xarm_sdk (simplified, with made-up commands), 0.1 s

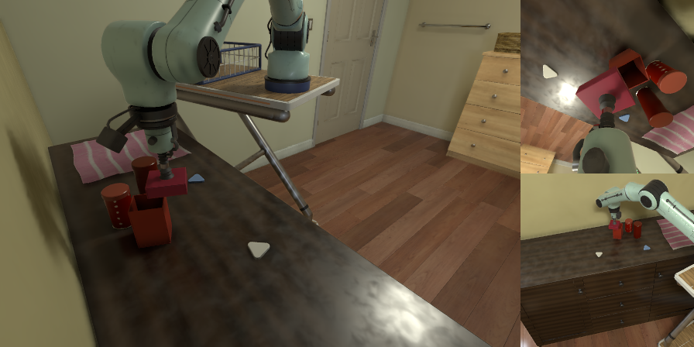R 401 -744 140, 0 0 -100, -86 -50 0, 0. Camera 763 -991 385, -48 72 -50, 83 56 0
arm.set_servo_cartesian([400.8, -743.7, 140.1, -180.0, -0.1, -59.7])
arm.set_gripper_position(0)

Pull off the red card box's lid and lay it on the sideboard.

arm.set_servo_cartesian([433.6, -722.0, 121.7, -180.0, 0.1, -59.7])
